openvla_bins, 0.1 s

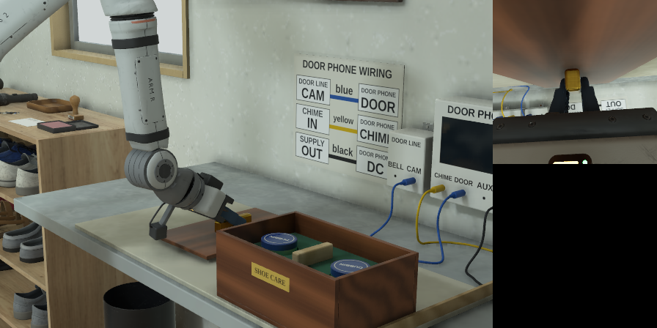R -22 105 1440, 61 44 65, -65 -18 74, 16. Base. Camera 479, 0 -97 -24

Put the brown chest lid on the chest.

128 122 126 128 128 128 0 128 128 128
